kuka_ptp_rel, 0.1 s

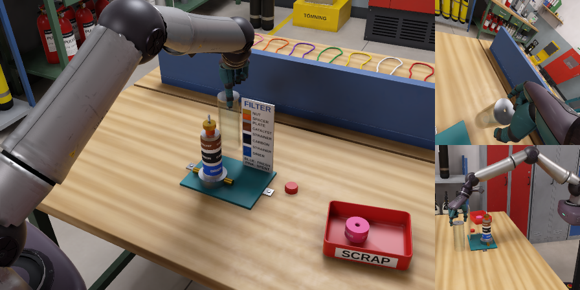R joints -3 60 11 52 21 40 -52, 748 181 164, 0 0 -100, 69 72 0, 48, tips 15 3 124, 15 90 125, 6 43 74, -10 40 66, -21 39 60. Torso joints 711. Base. Camera -23 -532 762, 58 57 -59, 68 -73 -5

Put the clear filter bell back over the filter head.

PTP_REL {A1 0.06, A2 0.19, A3 0.09, A4 0.03, A5 0.00, A6 -0.19, A7 -0.13}
GRIP(48.8)
